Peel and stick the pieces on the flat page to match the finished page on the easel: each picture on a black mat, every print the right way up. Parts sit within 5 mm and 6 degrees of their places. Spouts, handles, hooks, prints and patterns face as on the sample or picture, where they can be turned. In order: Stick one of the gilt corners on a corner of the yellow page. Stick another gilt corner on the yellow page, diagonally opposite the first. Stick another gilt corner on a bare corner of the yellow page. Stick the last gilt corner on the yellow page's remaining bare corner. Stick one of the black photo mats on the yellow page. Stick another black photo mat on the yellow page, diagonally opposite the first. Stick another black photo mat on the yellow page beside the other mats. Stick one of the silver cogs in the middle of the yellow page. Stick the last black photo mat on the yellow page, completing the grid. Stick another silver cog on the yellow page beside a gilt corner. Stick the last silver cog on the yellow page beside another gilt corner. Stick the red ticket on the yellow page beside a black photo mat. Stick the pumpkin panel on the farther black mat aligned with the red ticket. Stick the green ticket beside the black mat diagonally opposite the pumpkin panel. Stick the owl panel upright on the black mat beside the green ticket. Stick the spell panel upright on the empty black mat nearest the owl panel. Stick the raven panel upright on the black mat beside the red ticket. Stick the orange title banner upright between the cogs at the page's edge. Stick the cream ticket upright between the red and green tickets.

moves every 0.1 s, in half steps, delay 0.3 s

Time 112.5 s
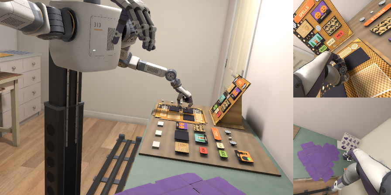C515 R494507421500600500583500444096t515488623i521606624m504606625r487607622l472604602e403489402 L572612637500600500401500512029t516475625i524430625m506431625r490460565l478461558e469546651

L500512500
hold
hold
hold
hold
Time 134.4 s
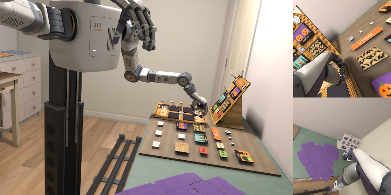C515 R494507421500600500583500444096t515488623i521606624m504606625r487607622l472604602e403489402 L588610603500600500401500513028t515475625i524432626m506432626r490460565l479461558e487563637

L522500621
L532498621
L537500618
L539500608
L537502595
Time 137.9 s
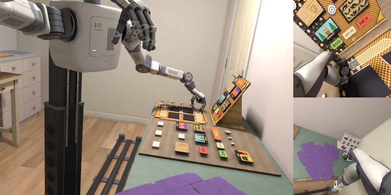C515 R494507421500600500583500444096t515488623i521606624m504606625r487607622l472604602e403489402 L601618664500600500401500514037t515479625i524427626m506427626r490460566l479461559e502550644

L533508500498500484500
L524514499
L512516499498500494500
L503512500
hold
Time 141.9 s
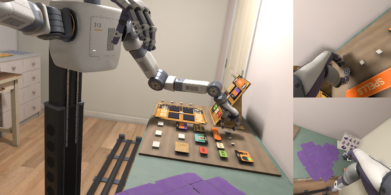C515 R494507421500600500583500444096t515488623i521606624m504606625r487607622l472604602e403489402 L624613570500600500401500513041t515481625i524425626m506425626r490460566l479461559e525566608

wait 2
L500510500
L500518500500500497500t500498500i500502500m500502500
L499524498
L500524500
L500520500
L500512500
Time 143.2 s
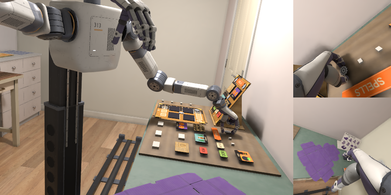C515 R494507421500600500583500444096t515488623i521606624m504606625r487607622l472604602e403489402 L625619570501600500401501513037t515479625i524427626m506427626r490460566l479461559e524568607

hold
Lt500498500i500502500m500501500
Lt500499500i500501500
L496500501t500498500
L493500500
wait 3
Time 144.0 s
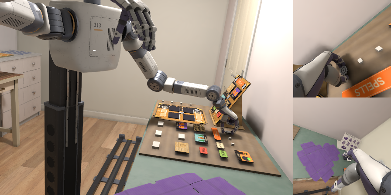C515 R494507421500600500583500444096t515488623i521606624m504606625r487607622l472604602e403489402 L624619570501600500401501513033t515477625i524430626m506429626r490460566l479461559e524568607

Lt500498499i500502499m500502499
L500500500r500500499
Lr500499500
L500502500
Lr500500499l500500499
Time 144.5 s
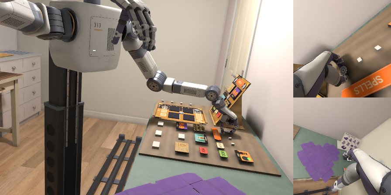C515 R494507421500600500583500444096t515488623i521606624m504606625r487607622l472604602e403489402 L624619570501600500401501513032t516476625i524430626m506430625r490460566l479461559e524568607

hold
hold
L498494501
L492484503
L482474509
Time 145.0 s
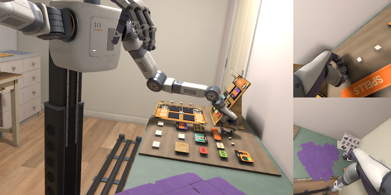C515 R494507421500600500583500444096t515488623i521606624m504606625r487607622l472604602e403489402 L624619570501600500401501513030t516475624i524431625m506431625r490460565l478461559e523568607

L469468516
L449468526500500503500
L434470535
L415480544
L403490551
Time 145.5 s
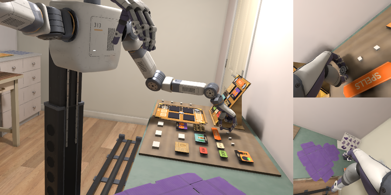C515 R494507421500600500583500444096t515488623i521606624m504606625r487607622l472604602e403489402 L621615571501600500401501513030t516475624i524431625m506431625r490460564l478461558e521568611

L396498561
L398500567
L406500579
L424500588
L466500594
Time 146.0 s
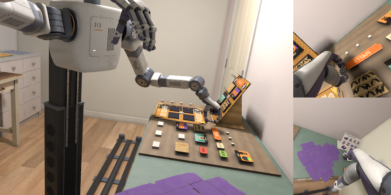C515 R494507421500600500583500444096t515488623i521606624m504606625r487607622l472604602e403489402 L600610583501600500401501512030t516475624i524431625m506431625r490460564l478461558e504567627

L508504590
L537512572
L544520552
L535528533
L522530519
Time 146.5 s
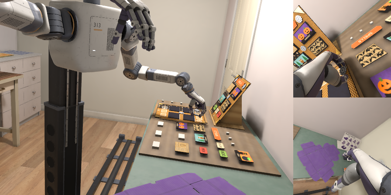C515 R494507421500600500583500444096t515488623i521606624m504606625r487607622l472604602e403489402 L587610603501600500401501512030t516475624i524431625m506431625r490460564l478461558e487560640

L509528508
L504520502
L500514500
hold
hold
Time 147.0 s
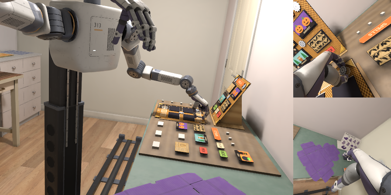C515 R494507421500600500583500444096t515488623i521606624m504606625r487607622l472604602e403489402 L594616611500600500401500513030t516475624i524431625m506431625r490460564l478461558e492558641

hold
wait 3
L502502499500506500500
L502504499500510500500
L500502500500510500500
Lt500501500i500499500m500499500
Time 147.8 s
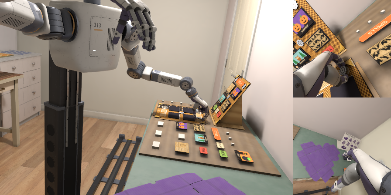C515 R494507421500600500583500444096t515488623i521606624m504606625r487607622l472604602e403489402 L594618611500600500401500512030t516475624i524431625m506431625r490460564l478461558e492559640

Lt500502500i500498500m500498500
hold
L502494499
L502488499i500499500m500499500r500500501
L513488500499500496500t500501500i500499500l500500501
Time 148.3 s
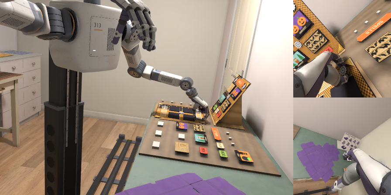C515 R494507421500600500583500444096t515488623i521606624m504606625r487607622l472604602e403489402 L594618611500600500402500518032t515476624i524430625m506430625r490460564l478461558e493558641

L523492500499500488500i500499500
L533500500498500484500r500500501
L533506500498500484500i500499500
L524514499497500490500
L512516499
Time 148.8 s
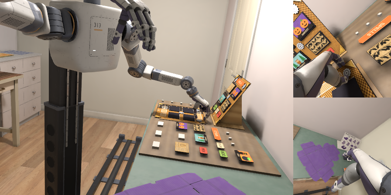C515 R494507421500600500583500444096t515488623i521606624m504606625r487607622l472604602e403489402 L596616611503600499402503518035t515478624i524429625m506428625r490460565l478461559e493558641

L502512499
L500510500
Lt500501501
hold
hold
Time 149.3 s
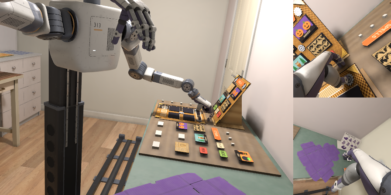C515 R494507421500600500583500444096t515488623i521606624m504606625r487607622l472604602e403489402 L601618611511599498402511518036t515478624i524428625m506428625r490460566l478461559e494560639

L499504498
L498496494501500502500t500503501i500497501m500497501
L495482481501500504500m500497500
L492468463500498507500t501504500i500498500
L487462437502498509500t501501500
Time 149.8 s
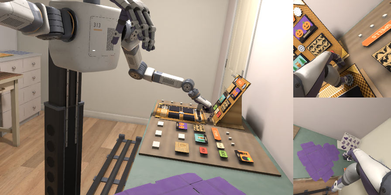C515 R494507421500600500583500444096t515488623i521606624m504606625r487607622l472604602e403489402 L601618611511599498402511518036t514479624i524428625m506428625r490460566l478461559e495560639

L482468416502498509500t500500499
L479478396502500509500
L476488385502500509500
L473496378500498507500
L473500378501498504500
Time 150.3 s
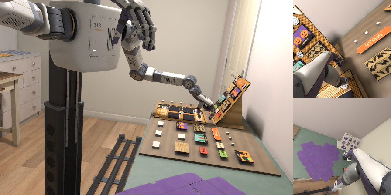C515 R494507421500600500583500444096t515488623i521606624m504606625r487607622l472604602e403489402 L599612600505600499402505517042t515482625i524425625m506425625r490460566l478461559e496561637

L471500376500498503500
L473500378
L471500376
L473502378500498500500
L473500378
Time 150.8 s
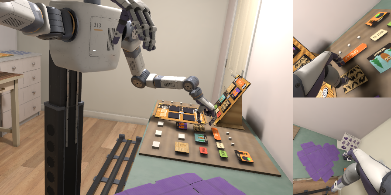C515 R494507421500600500583500444096t515488623i521606624m504606625r487607622l472604602e403489402 L592610571500600500401500516042t515482624i524425625m506425625r490460566l478461559e501570624

L471500376
L473500378500498500500
L472502381
L475500384
L475502391e510506417
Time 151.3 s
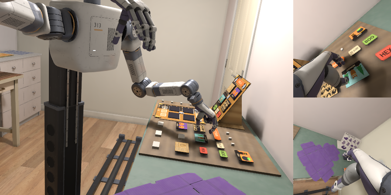C515 R494507421500600500583500444096t515488623i521606624m504606625r487607622l472604602e403489402 L585610541500600500401500514042t515482624i524425625m506425625r490460566l478461559e504579603

L479506406500498500500e507502430
L482512426e512498453
L489516448e516496475
L494514469e517494492
L498510487e510496500
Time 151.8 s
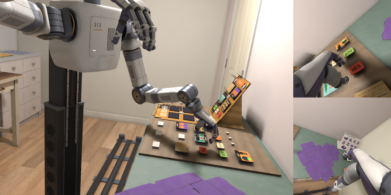C515 R494507421500600500583500444096t515488623i521606624m504606625r487607622l472604602e403489402 L579611514500600500401500513042t515482624i524425625m506425625r490460566l478461559e506582582

hold
hold
hold
hold
L500508500
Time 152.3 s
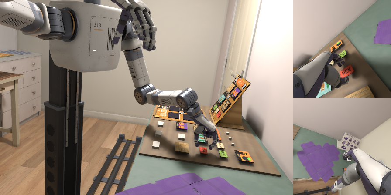C515 R494507421500600500583500444096t515488623i521606624m504606625r487607622l472604602e403489402 L577613506500600500401500513042t515482624i524425625m506425625r490460566l478461559e509581579

L500518500499500498500
L499524498t500498500r500500499l501500500
L497524500i500502500m500502500r499500500
L500518500i500501500m500501500r500500499
L500514500l500500499
Lt500499500r500499500l501500500
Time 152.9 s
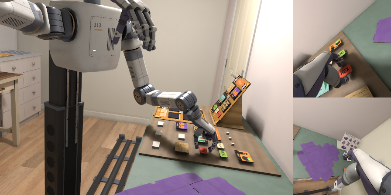C515 R494507421500600500583500444096t515488623i521606624m504606625r487607622l472604602e403489402 L577616506501600500401501513041t515481624i524425625m506425625r490460566l479461559e508582579

Ll500500499
Lt500499500r500500499
Lr500500501l500500501
Lt500499500r500501500l500500501
Lm500501500r500500499l500500499
hold
Li500501500
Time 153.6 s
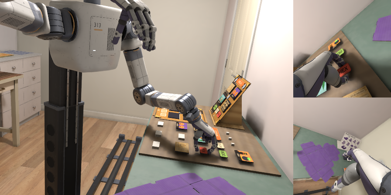C515 R494507421500600500583500444096t515488623i521606624m504606625r487607622l472604602e403489402 L577619506501600500401501513038t515479624i524427625m506426625r490460566l479461559e507582579

Lt500499500i500500501r500500502l500500501
Li500501500r500500501
Lt500499500l501500500
Lt500499500i500502499l501500501
Li500501500l501500500
Lr500500499
Ll500500499
Lt500499500i500502500m500503500r500500501l500500501
Li500501500m500501500r500500501l500500501
Lt500499500r499500500l500499500
Lt500499500r499500500l500499500
L498500501i500501500r500500499l500500499
L494500502m500501500
L491500502r500500499
Lt500499500
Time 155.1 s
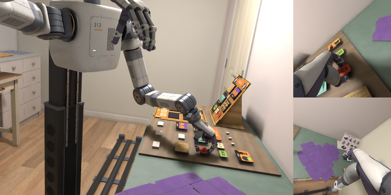C515 R494507421500600500583500444096t515488623i521606624m504606625r487607622l472604602e403489402 L577619506501600500401501513033t515477624i524429625m506428625r490460565l479460559e507582579

Lt499500500m500501500r500500501l500500501
hold
Lt500499500i500501500
Ll501500500
Lt500498500r500500499l501500499
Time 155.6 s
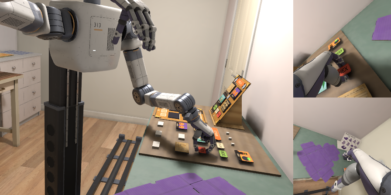C515 R494507421500600500583500444096t515488623i521606624m504606625r487607622l472604602e403489402 L576619507501600500401501513032t515476624i524430625m506429625r490460565l478461559e507582580

hold
Li500501500r500500498l500500499
Lm500501500
hold
hold
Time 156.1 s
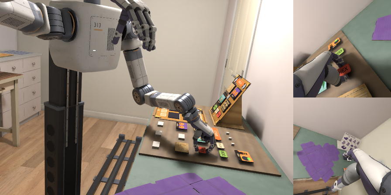C515 R494507421500600500583500444096t515488623i521606624m504606625r487607622l472604602e403489402 L576619507501600500401501513031t515475624i524430625m506429625r490460565l479461558e507582580

L500494503t500498500i500501500
L498486507
L493474518
L490468530i500502500m500501500
L486468551
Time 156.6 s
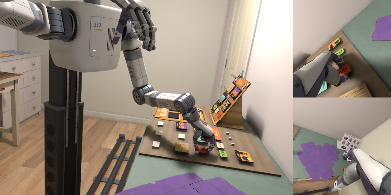C515 R494507421500600500583500444096t515488623i521606624m504606625r487607622l472604602e403489402 L576618507501600500401501513030t515475625i524431626m506430625r490460564l479461558e507582580

L480472570501500502500
L474480588
L469490601
L467498613e461484610
L465500617
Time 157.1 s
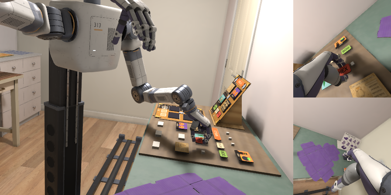C515 R494507421500600500583500444096t515488623i521606624m504606625r487607622l472604602e403489402 L573611518501600500401501513030t515475625i524431626m506430625r490460564l479461558e505582588

L465500619
L462500619
L463500621
L463500621
L465500619
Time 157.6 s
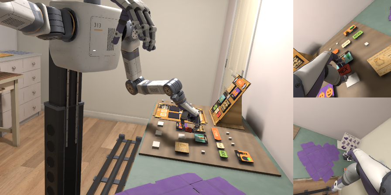C515 R494507421500600500583500444096t515488623i521606624m504606625r487607622l472604602e403489402 L565610545500600500401500513030t515475625i524431626m506430625r490460564l479461558e494578614

L464502618
L465502619
L465500619
L465500619
L464500618e421414542
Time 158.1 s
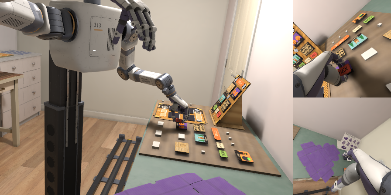C515 R494507421500600500583500444096t515488623i521606624m504606625r487607622l472604602e403489402 L556610574500600500401500513030t515475625i524431626m506430625r490460564l479461558e478562639

L464502618e412432519
L464502618e406450499
L467502608e416464488
L470504596500500500500e436472488
L476512578e453484488
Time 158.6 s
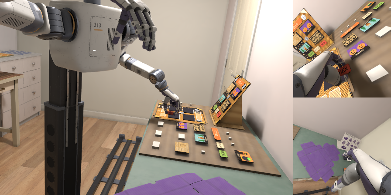C515 R494507421500600500583500444096t515488623i521606624m504606625r487607622l472604602e403489402 L547610603500600500401500513030t515475625i524431626m506430625r490460564l479461558e459541651

L483522563e466500485
L489530541e478516481
L492534526e485528476
L496530511e490532477
L500522503e493528480
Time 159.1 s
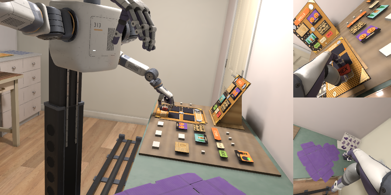C515 R494507421500600500583500444096t515488623i521606624m504606625r487607622l472604602e403489402 L541613624500600500401500513030t515475625i524431626m506430625r490460564l479461558e444535649

L500512500e496518488
hold
L500502500
hold
hold
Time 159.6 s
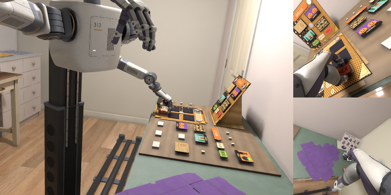C515 R494507421500600500583500444096t515488623i521606624m504606625r487607622l472604602e403489402 L541618626500600500401500513030t515475625i524431626m506430625r490460564l479461558e441541644

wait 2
L499500498500494500500
L499502496500490500500t501498500e483530470
Lt500499500i500501500e485530471
L500500497500496500500t500501500i500499500m500499500
L500500500t500503500i500496500m500496500
Lt500504500
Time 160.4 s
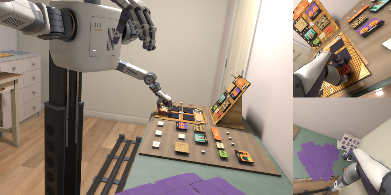C515 R494507421500600500583500444096t515488623i521606624m504606625r487607622l472604602e403489402 L541619625500600500400500509030t515475625i524431626m506430625r490460564l479461558e440544642

Li500496500m500498500
Lt500501500i500499500m500501500r500500501l500500501
Lm500501500r500500502
hold
hold
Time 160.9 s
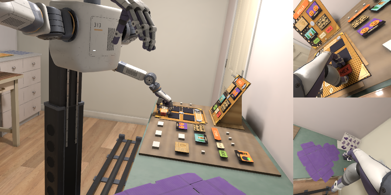C515 R494507421500600500583500444096t515488623i521606624m504606625r487607622l472604602e403489402 L540619625500600500400500508038t515479625i524427626m506427625r490460564l479461558e439546639

Ll501500501
L500494500
L501488502e495506494
L511486502500500493500e490520477
L522490503499500486500e488534464
L530496503499500478500e490538460
L531504504499500478500e495530471
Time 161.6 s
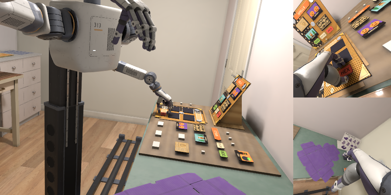C515 R494507421500600500583500444096t515488623i521606624m504606625r487607622l472604602e403489402 L541618625500600500400500508037t515479625i524427626m506428625r490460566l479461560e438546639

L522510503498500484500
L511514502
L503512500500500497500
hold
Lt500499499
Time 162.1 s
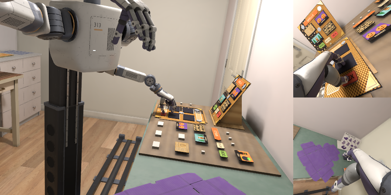C515 R494507421500600500583500444096t515488623i521606624m504606625r487607622l472604602e403489402 L547617626515599498401515508038t515480625i524427626m506428625r490460566l479461560e437553632

Lt500499499
hold
L502506499500500500500t500498500
L502500496501500502500
L508488484501500504500t500512501i500488500m500487500
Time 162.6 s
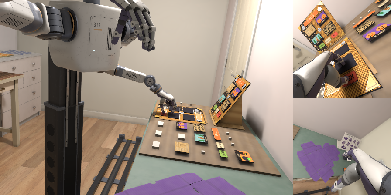C515 R494507420500600500583500444096t515488623i521606624m504606625r487607622l472604602e403489402 L547618626515599499401515508038t515480624i524427626m506428625r490460566l479461560e437554632

L515474466500500507500t501519500i500484499m500484500
L521466441500502510500t500516500m500486500
L526466415501502512500t500507500
L531474396502502513500i500498500
L537484387501502514500
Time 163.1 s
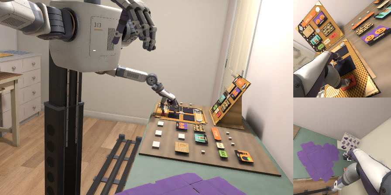C515 R494507421500600500583500444096t515488623i521606624m504606625r487607622l472604602e403489402 L549615622511599499401511508063t515492625i524415626m506415625r490460566l479461560e438556631

L539494383501504512500
L538498381500504507500
L534504389
L527508404500502503500
L520514427
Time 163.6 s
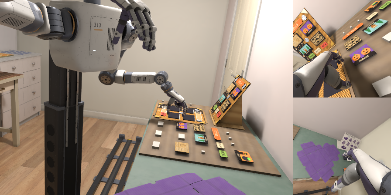C515 R494507421500600500583500444096t515488623i521606624m504606625r487607622l472604602e403489402 L557610596501600500401501510070t515496625i524411625m506411625r490460566l479461560e452569623

L515514451e527516482
L509512473e516504498
L504506489499502498500e508500507
hold
hold
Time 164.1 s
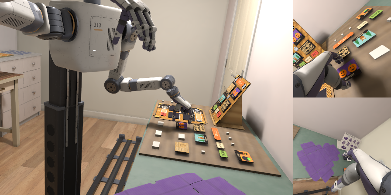C515 R494507420500600500583500444096t515488623i521606624m504606625r487607622l472604602e403489402 L562613577499600500401499511070t515496625i524411625m506411625r490460566l479461560e463578612

hold
hold
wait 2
L500508503
L500516503i500501500
L500524503t500499500i500502500m500501500l500500499
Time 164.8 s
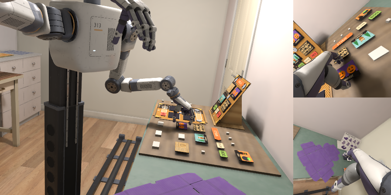C515 R494507421500600500583500444096t515488623i521606624m504606625r487607622l472604602e403489402 L563613576500600500401500512070t515496625i524411625m506411625r490460566l479461560e464578613

L500522500t500498500m500502500l500501500
L500518500t500499500m500501500l500500499
L500512500t500498500m500501500l500500501
Lt500499500i500501500l500499500
Lt500501500
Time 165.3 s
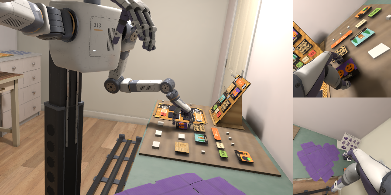C515 R494507421500600500583500444096t515488623i521606624m504606625r487607622l472604602e403489402 L563617577500600500401500512067t515495625i524413625m506412625r490460566l479461559e463578613

Lt500499500m500501500l500500499
Lt500497500i500503500m500503500l500501500
Lt500499500i500501500m500501500
Lt500499500i500502500m500501500r500500499l500500499
Lt500499500m500501500r500499500l501500500
L497500500r500500499l501500500
L493500500i500501500r500500501e494492512
L491500502i500502500r500500499e495490516
Ll500500499e497492512
